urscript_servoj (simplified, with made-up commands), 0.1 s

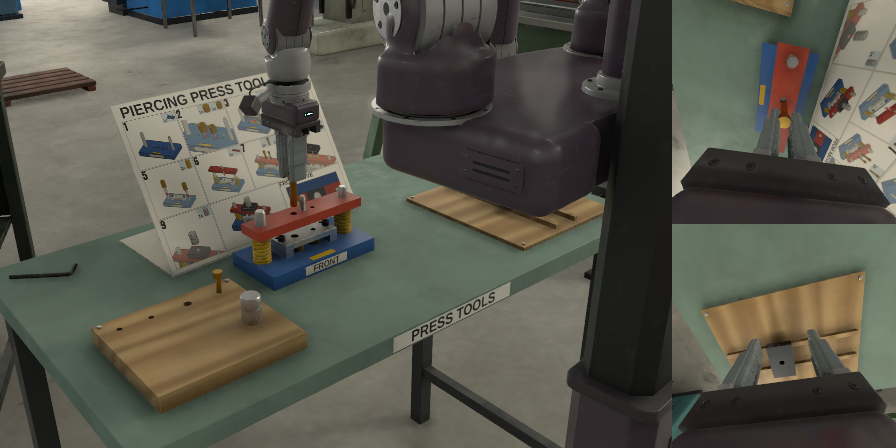R joints 25 39 48 87 9 6 62, 356 -323 72, 0 2 -100, 99 -11 0, 64. L joints -18 42 35 74 0 29 -74, 468 54 140, -1 0 -100, 100 -4 -1, 17. Torso joints 889. Base. Camera -466 813 594, 67 -61 -42, -68 -73 -2
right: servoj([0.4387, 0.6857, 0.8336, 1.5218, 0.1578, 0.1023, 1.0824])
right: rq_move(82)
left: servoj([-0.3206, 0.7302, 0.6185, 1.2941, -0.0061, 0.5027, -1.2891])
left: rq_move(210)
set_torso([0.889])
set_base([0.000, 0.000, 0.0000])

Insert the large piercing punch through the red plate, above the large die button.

right: servoj([0.5814, 0.7611, 0.8000, 1.4729, 0.0685, 0.1089, 1.0374])
left: servoj([-0.3195, 0.7292, 0.6186, 1.2945, -0.0074, 0.5025, -1.2896])
left: rq_move(255)
set_base([0.000, 0.000, -0.0001])
